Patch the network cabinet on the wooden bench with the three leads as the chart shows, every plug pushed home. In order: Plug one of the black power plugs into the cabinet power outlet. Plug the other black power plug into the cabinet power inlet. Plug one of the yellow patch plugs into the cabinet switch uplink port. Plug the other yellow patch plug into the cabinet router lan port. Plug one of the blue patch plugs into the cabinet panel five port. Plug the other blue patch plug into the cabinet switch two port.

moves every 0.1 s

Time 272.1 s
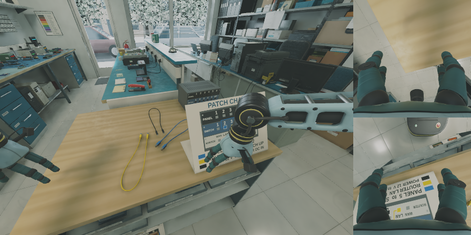C537 R540591306500600500400500503112t519434631i519566631m481566631r481434631e602517265 L379592300500600500600500497112t519566631i519434631m481434631r481566631e372538223

R501500499 L501499499
L502500500500500499500
L507501502502498496500
L515503507504496491500
L526503514508492483500e500500500
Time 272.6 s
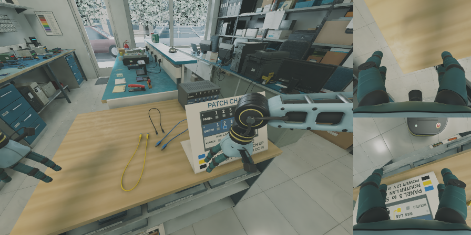C537 R540591306500600500400500503112t519434631i519566631m481566631r481434631e602517265 L381593301504600501600496499112t519566631i519434631m481434631r481566631e371538223

L536502521511488475500e500500500
L544498530514482467500e501497499
L548490539516474460500e500500499
L544479548517465453500e501498498
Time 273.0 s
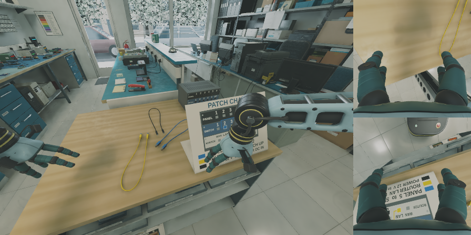C537 R540591306500600500400500503112t519434631i519566631m481566631r481434631e602517265 L395593310534592518592463514112t519566631i519434631m481434631r481566631e371538224

L531468558517456448500e500501497
L509460565515446444500e501498497
L479458568512436442500e501499497
L445465565507428441500e501499496
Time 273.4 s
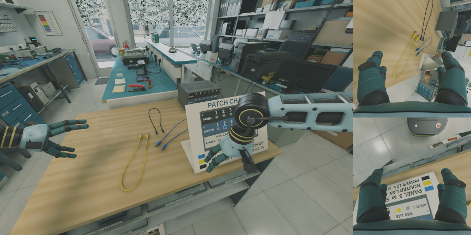C537 R540591306500600500400500503112t519434631i519566631m481566631r481434631e602517265 L402580331559555559537417542112t519566631i519434631m481434631r481566631e372538223

L411480553502421442500e500502497
L382495535499416442500e500501496
L364503514498413444500
L359507490497413447500
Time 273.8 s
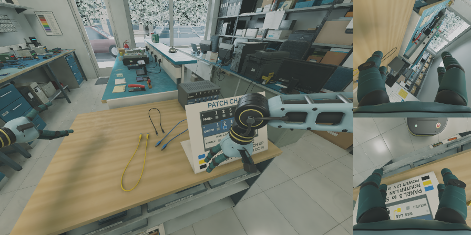C537 R540591306500600500400500503112t519434631i519566631m481566631r481434631e602517265 L367575348512529595441425530112t519566631i519434631m481434631r481566631e372538222

L370512467497416449500e499506498
L392521448496421451500e499507498
L419530436494428453500e499507498
L447536431491437456500e499506499
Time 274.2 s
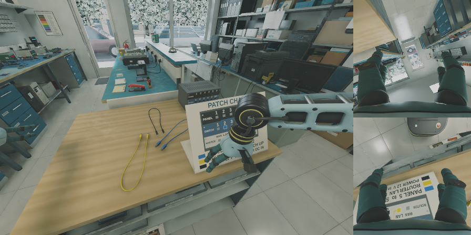C537 R540591306500600500400500503112t519434631i519566631m481566631r481434631e602517265 L327581335451546574413471460112t519566631i519434631m481434631r481566631e372539221

L471537433490446460500e499505500
L491534440489456464500e499504501
L502528449490464470500e499503501
L509521461491473476500e499503502
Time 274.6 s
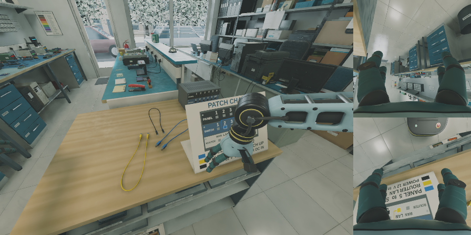C537 R540591307500600500400500503112t519434631i519566631m481566631r481434631e602517265 L320594314446575538440497420112t519566631i519434631m481434631r481566631e372540220

L509513473493482483500
L507507484496490490500
L504503492498495495500
hold
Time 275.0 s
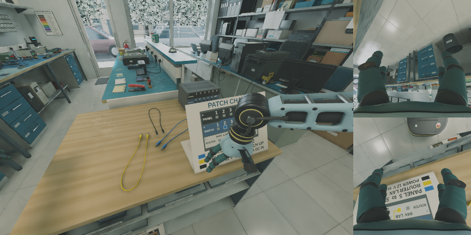C537 R540591307500600500400500503112t519434631i519566631m481566631r481434631e602517265 L322597307453584525453500412112t519566631i519434631m481434631r481566631e372540220

L501499498
hold
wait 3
L502498498
hold
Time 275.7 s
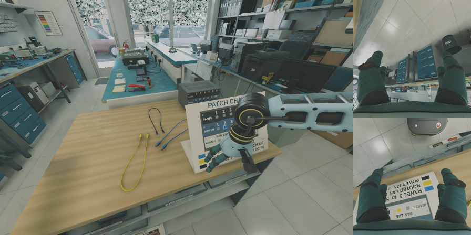C537 R540591307500600500400500503112t519434631i519566631m481566631r481434631e602517265 L322597306453585525454500411112t519566631i519434631m481434631r481566631e372540220

hold
hold
hold
B500500497
B501500490
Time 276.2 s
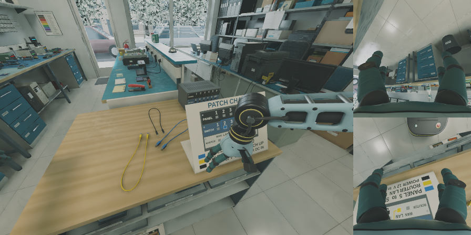C537 R540591307500600500400500503112t519434631i519566631m481566631r481434631e602517265 L322597306453585525454500411112t519566631i519434631m481434631r481566631e372540220

B501499478
B502498466
B503498455
B503498445
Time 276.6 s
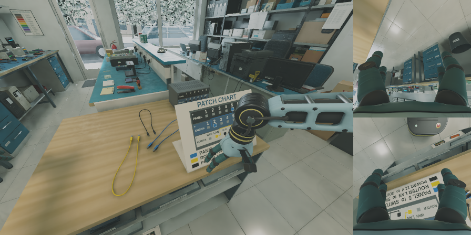C537 R540591307500600500400500503112t519434631i519566631m481566631r481434631e602517265 L322597306453585525454500411112t519566631i519434631m481434631r481566631e372540220

B503497436
B504496430
B505496425
B505497421
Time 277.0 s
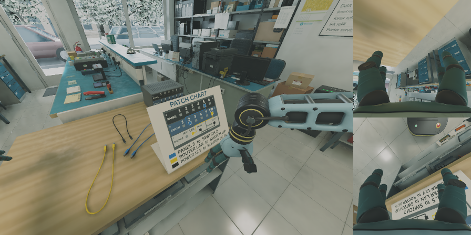C537 R540591307500600500400500503112t519434631i519566631m481566631r481434631e602517265 L322597306453585525454500411112t519566631i519434631m481434631r481566631e372540220

B504497418
B504496419
B504496421
B505497425
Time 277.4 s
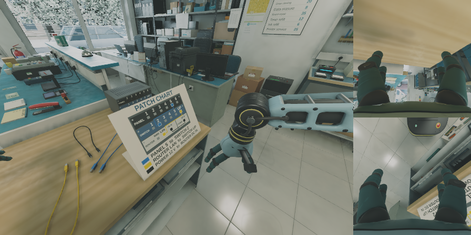C537 R540591306500600500400500503112t519434631i519566631m481566631r481434631e602517265 L322597306453585525454500411112t519566631i519434631m481434631r481566631e372540220

B504497431
B504497438
B503497447
B502498457
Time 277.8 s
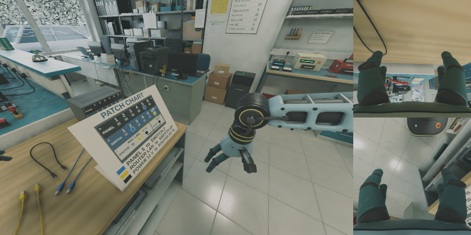C537 R540591306500600500400500503112t519434631i519566631m481566631r481434631e602517265 L322597306453585525454500411112t519566631i519434631m481434631r481566631e372540220

B502499468
B501499479
hold
hold
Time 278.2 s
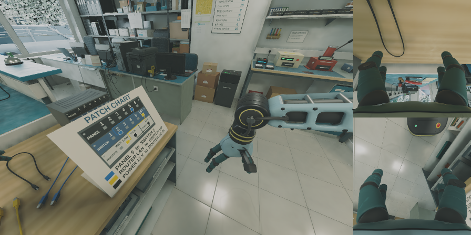C537 R540591306500600500400500503112t519434631i519566631m481566631r481434631e602517265 L322597306453585525454500411112t519566631i519434631m481434631r481566631e372540220

hold
R500500498 B500500499
R497502496498498503500
R490506491495494507500
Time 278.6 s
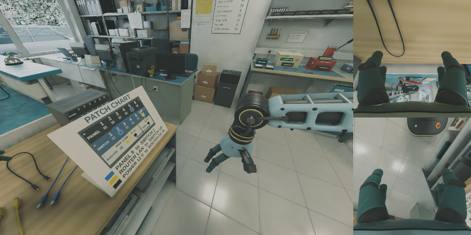C537 R540591306500600500400500503112t519434631i519566631m481566631r481434631e602517265 L322597306453585525454500411112t519566631i519434631m481434631r481566631e372540220

R481510484492490512500e502509506
R471513477488486519500e503512508
R462514471486483525500e504516509
R454511466485481533500e506522510
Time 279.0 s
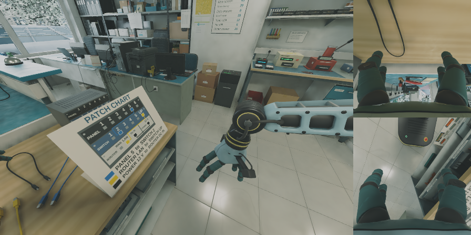C537 R533595301486598489401485492112t519434631i519566631m481566631r481434631e603521267 L322597306453585525454500411112t519566631i519434631m481434631r481566631e372540220

R447506464486481540500e507527511
R442499466487483547500e509532511
R440492472491488552500e510536510
R442486482495496554500e511540508
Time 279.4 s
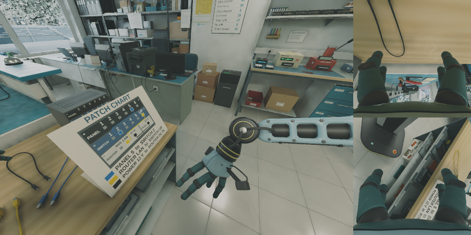C537 R511596288445576466426436477112t519434631i519566631m481566631r481434631e605530271 L322597306453585525454500411112t519566631i519434631m481434631r481566631e372540220

R448484495499505553500e511543506
R457487511504515549500e512546502
R465489532510525541500e512546499
R471481563520537530500e508537499
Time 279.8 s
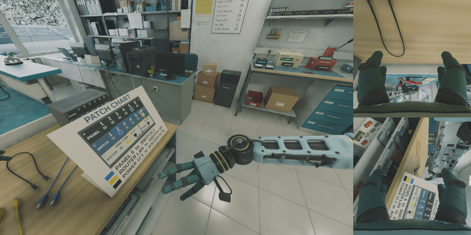C537 R494590290410535475469407480112t519434631i519566631m481566631r481434631e608543273 L322597306453585525454500411112t519566631i519434631m481434631r481566631e372540220

R481472588528545516500e505525500
R496470599530550502500e500519502
R515476595527550490500e501517501
R532488581520546479500e500519501
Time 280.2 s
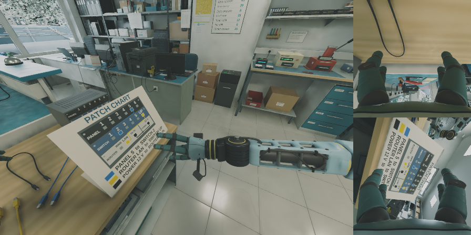C537 R489581321409524532465412467112t519434631i519566631m481566631r481434631e608550274 L322597306453585525454500411112t519566631i519434631m481434631r481566631e372540220

R546500563511540471500e500518501
R554511541503532464500e500520500
R557519520495523460500e499516501
R556523501489515458500e498516502
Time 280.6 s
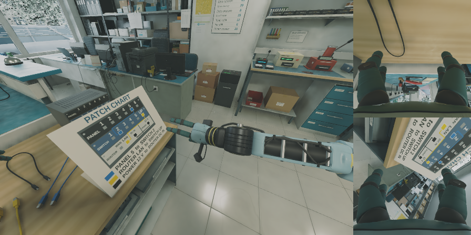C537 R506583340442548565426435481112t519434631i519566631m481566631r481434631e609555274 L322597306453585525454500411112t519566631i519434631m481434631r481566631e372540220

R554524485484506459500e497512502
R550522472481499461500e497511502
R545519464478493464500e497509503
R540515460478490469500e496508503
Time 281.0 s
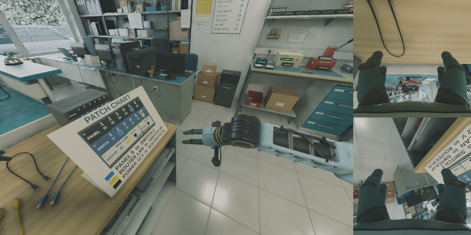C537 R523592333472579554404471492112t519434631i519566631m481566631r481434631e609559273 L322597306453585525454500411112t519566631i519434631m481434631r481566631e372540220

R535509461479488473500e497507503
R529505464481487478500e498507502
R524502470484488483500e496505503
R518500477488491488500e497505502
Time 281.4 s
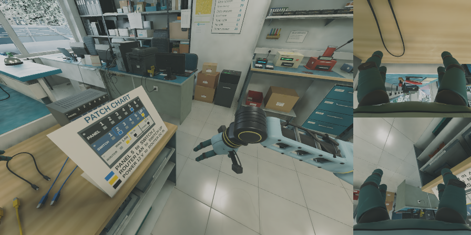C537 R533595320489594533402495482112t519434631i519566631m481566631r481434631e608561273 L322597306453585525454500411112t519566631i519434631m481434631r481566631e372540220

R512500485492494492500e498503502
hold
R503500496
R502500498499500499500
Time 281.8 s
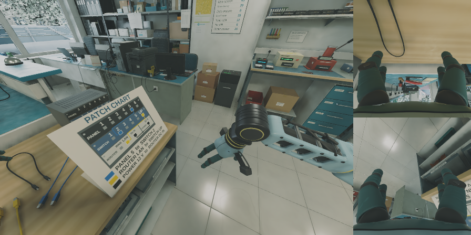C537 R536595317494596526403500477112t519434631i519566631m481566631r481434631e608562274 L322597306453585525454500411112t519566631i519434631m481434631r481566631e372540220

hold
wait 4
R501499498
hold
hold
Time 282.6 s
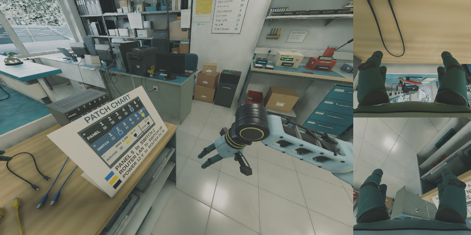C537 R537595316494597525403500477112t519434631i519566631m481566631r481434631e608562274 L322597306453585525454500411112t519566631i519434631m481434631r481566631e372540220

hold
L499500502t500495500i500505500m500505500r500495500
L497502505500501501500
L494506512501502502500t500495500i500505500m500505500r500495500
L491509517502503503500t500496500i500504500m500504500r500496500
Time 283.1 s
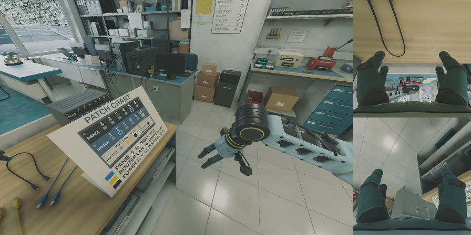C537 R537595316494597525403500477112t519434631i519566631m481566631r481434631e608562274 L321598308453584525453500412106t519561631i519439631m481439631r481561631e371541222

L488511522502504503500t500495500i500505500m500505500r500496500
L486512523502504503500r500496500
L486512524502504503500t500496500i500504500m500504500r500496500
L487513524502505504500t500496500i500504500m500504500r500496500
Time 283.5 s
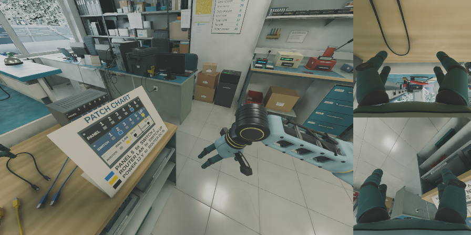C537 R537595316494597525403500477112t519434631i519566631m481566631r481434631e608562274 L317603316452583529449500414096t519556631i519444631m481444631r481557631e370546229

L486513525502505504500t500496500i500504500m500504500r500496500
L486513524502505504500t500496500i500504500m500504500r500496500
L486513525503504504500t500496500i500504500m500504500r500496500
L486512524503504504500t500496500i500504500m500504500r500496500
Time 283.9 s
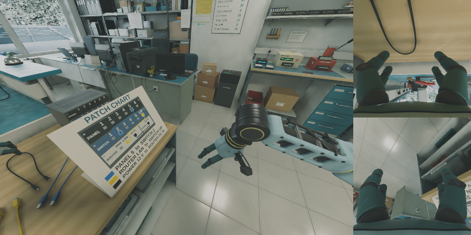C537 R537595316494597525403500477112t519434631i519566631m481566631r481434631e608562273 L312607324450580533445500417087t519551631i519448631m481448631r481552631e369551236

L486512525503504504500t500496500i500504500m500504500r500496500
L486512525502504504500t500496500i500504500m500504500r500496500
L486512524502504504500t500496500i500504500m500504500r500496500
L487512523502504504500t500496500i500504500m500504500r500496500
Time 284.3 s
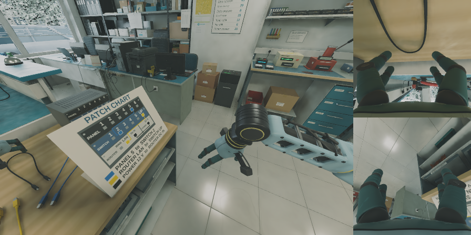C537 R537595316494597525403500477112t519434631i519566631m481566631r481434631e608562273 L307612333449578537441500419078t519546631i519452631m481452631r481548631e370558245

L490509518502503503500t500495500i500504500m500504500r500496500
L493506513502503502500t500495500i500504500m500504500r500496500
Lt500495500i500504500m500504500r500496500
Lt500495500i500505500m500505500r500496500
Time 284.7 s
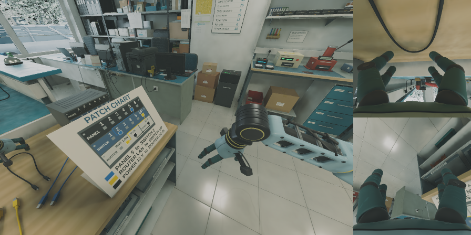C537 R537595316494597525403500477112t519434631i519566631m481566631r481434631e608562273 L304615338449576540438500422068t519541631i519456631m481456631r481544631e372562251

L501499500500500501500t500495500r500496500
Lt500495500i500505500m500505500r500496500
Lt500495500i500505500m500505500r500496500
Lt500495500i500505500m500505500r500495500
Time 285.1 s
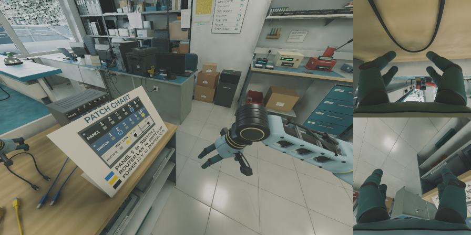C537 R537595316494597525403500477112t519434631i519566631m481566631r481434631e608562273 L303615339449576540438500422058t519535631i519461631m481461631r481540631e372562252

Lt500495500i500505500m500505500r500495500
Lt500495500i500505500m500505500r500495500
Lt500495500i500505500m500505500r500495500
Lt500495500i500505500m500505500r500495500
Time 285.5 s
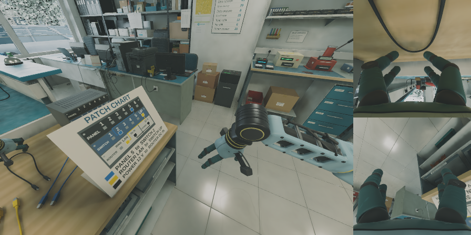C537 R537595316494597525403500477112t519434631i519566631m481566631r481434631e608562273 L304615339449576540438500422046t519529631i519466631m481466631r481535631e372562252

Lt500495500i500505500m500505500r500495500
Lt500494500i500505500m500505500r500495500
Lt500494500i500505500m500505500r500495500
Lt500494500i500506500m500506500r500495500
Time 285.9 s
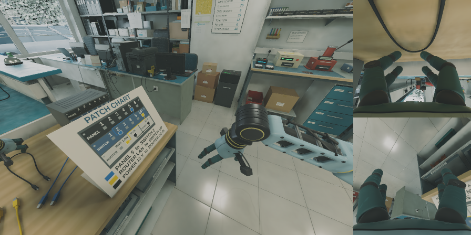C537 R537595316494597525403500477112t519434631i519566631m481566631r481434631e608562273 L303615339449576540438500422035t519523631i519472631m481472631r481529631e372562252

Lt500494500i500506500m500506500r500494500
Lt500494500i500506500m500506500r500494500
Lt500494500i500506500m500506500r500494500
Lt500494500i500506500m500506500r500494500
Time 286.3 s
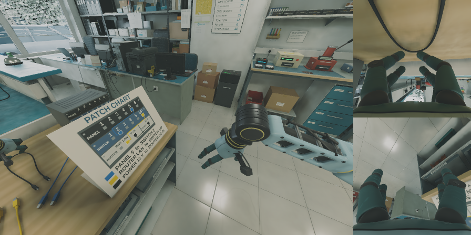C537 R537595316494597525403500477112t519434631i519566631m481566631r481434631e608562273 L303615339449576540438500422021t519515631i519478631m481478631r481523631e372562252

Lt500494500i500506500m500506500r500494500
Lt500494500i500506500m500506500r500494500
Lt500494500i500506500m500506500r500494500
Lt500494500i500506500m500506500r500494500
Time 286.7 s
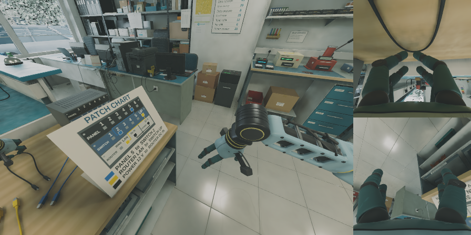C537 R537595316494597525403500477112t519434631i519566631m481566631r481434631e608562273 L303615339449576540438500422007t519508631i519485631m481485631r481517631e372562252

Li500506500m500506500r500494500
Li500506500m500506500r500494500
L501500499i500506500m500506500r500494500
L501503499i500506500m500506500r500494500
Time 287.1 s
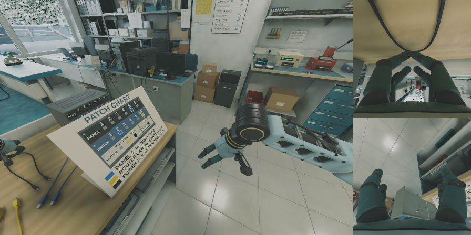C537 R537595316494597525403500477112t519434631i519566631m481566631r481434631e608562273 L303615339449576540438500422000t519505632i519491632m481491631r481510631e372562252

L501505499r500494500
L501506499t500496498i500507497m500505498r500495498
L501506498t500496498i500505497m500504498r500496498
L501506498t500497499r500497498
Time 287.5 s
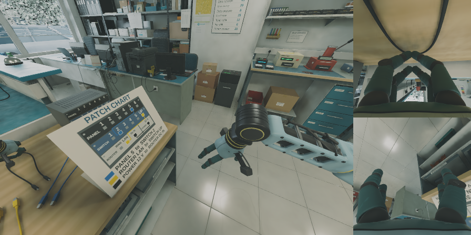C537 R537595316494597525403500477112t519434631i519566631m481566631r481434631e608562273 L304617339449576540438499422000t519505631i519493632m481494632r481507632e373563252

L501505499t500496499i500506498m500504498r500496498
L501505499t500496498i500507497m500505497r500495497
L501504499i500506498m500504498r500495498
L501503499t500497498r500496498
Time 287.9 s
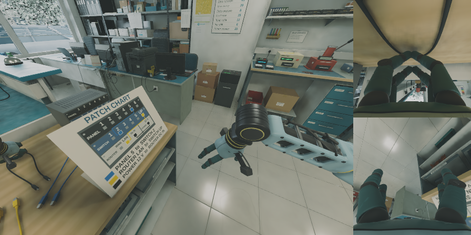C537 R537595316494597525403500477112t519434631i519566631m481566631r481434631e608562273 L303619339449576540438500422000t519505631i519492632m481494631r481507631e373564253

L501502499i500506497m500505498r500495498
L501502499
L501502499
L501502499r500496498
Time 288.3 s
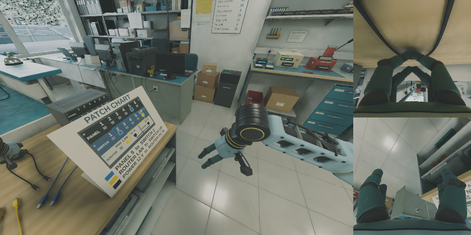C537 R537595316494597525403500477112t519434631i519566631m481566631r481434631e608562273 L303620339448576540438500422000t519505631i519493631m481494631r481507631e373564253

L501499499t500489494i500518491m500517491r500483491
Lt500477485i500534475m500533476r500467476
Lt500468474i500544457m500543458r500457458
Lt500469476i500544458r500457460
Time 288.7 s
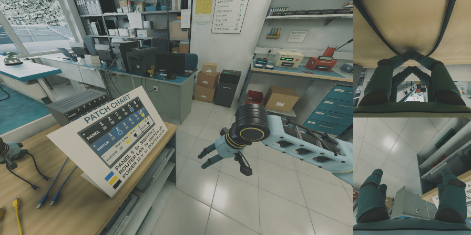C537 R536595316494597525403500477112t519434631i519566631m481566631r481434631e608562273 L303620339449576540438500422000t518503629i519494631m481496630r481505630e373564253

Lm500542459r500458460
hold
L500498498
L497498496501499501500t500473480i500541463m500539464r500461465
L494498493t500478485i500535472m500533473r500467474
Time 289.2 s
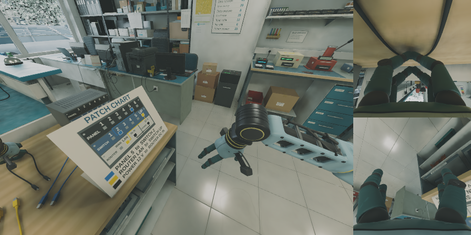C537 R537595316494597525403500477112t519434631i519566631m481566631r481434631e608562273 L303620338448575540438500421000t518503629i519494631m481496630r481505630e373564253

L488498489502497501500t500484489i500528480m500526481r500474481
L482498485502496502500t500490494i500519488m500517488r500483489
L478498480502495502500t500496497i500510494m500508494r500492494
L477499475501494502500t500502500i500501499m500499499r500501499
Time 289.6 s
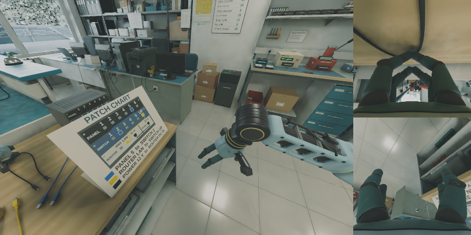C537 R537595316494597525403500477112t519434631i519566631m481566631r481434631e608562273 L297620333445574540442500419000t519504629i519493630m481495629r481506629e373564252

L477499467501493501500i500501499
L478498460500493501500t500491496i500512493m500511494r500489494
L479498455500492500500t500478487i500530478m500529479r500471480
L480498453500492500500t500502502i500500501m500499502r500502502
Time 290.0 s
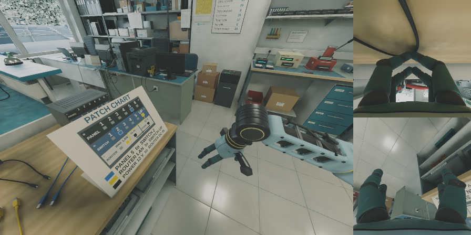C537 R537595316494597525403500477112t519434631i519566631m481566631r481434631e608562273 L289620321441573535449500414000t518503629i519493629m481496628r481506628e371561247

L481499452500491499500t500502502r500502502
L483499451499491499500t500501502
L485500450498491497500t500499501i500503500m500502501r500499501
L486500449498491497500t500498501i500505500m500504500r500497501
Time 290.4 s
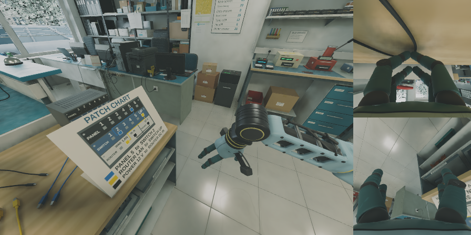C537 R536595316494597525403500477112t519434631i519566631m481566631r481434631e608562273 L283620305439574529458501409000t518503630i519490632m481493631r481508631e369556240

L487500448498491496500t500498501m500505500
L487500448498491496500t501503501i500507499m500505500r500495500
L487500448498491496500i500509498m500505499r500494499
L487500449498491496500t501499500i500510497m500506498r500492498
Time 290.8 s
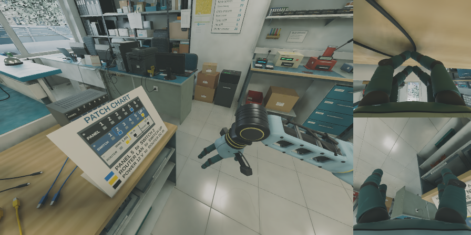C537 R536595316494597525403500477112t519434631i519566631m481566631r481434631e608562274 L278620288440577521467501405000t518504631i519492633m481495633r481507633e369550235

L489501448498491495500t500484492i500526484m500525484r500475485
L492501448498491494500t500473482i500541467m500540467r500461468
L495501447498491494500t500468474i500548452m500546452r500455454
L498501448498492493500t501469475i500548453m500545454r500455455
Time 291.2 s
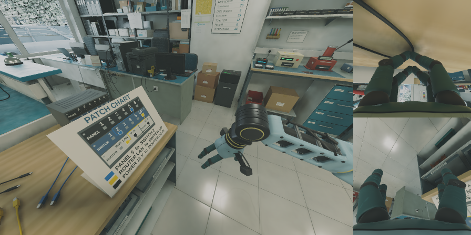C537 R536595316494597525403500477112t519434631i519566631m481566631r481434631e608562274 L275620271443581514477501403000t518500629i519492633m481496632r481505631e369547231

L500501448498492493500t501470476m500545454r500456456
L501501448498491492500
L502501447498491492500t500471477
L502501447499491493500
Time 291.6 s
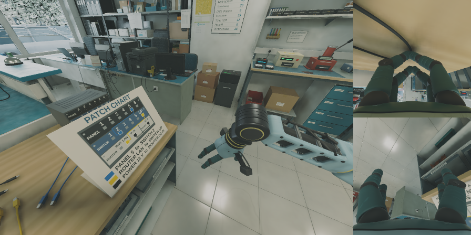C537 R536595316494597525403500477112t519434631i519566631m481566631r481434631e608562274 L275620254450586508487501401000t519500629i519492633m481496632r481505631e370544226

L505501448499491493500
L508502449499491494500
L514502450499491495500
L518502451499491497500
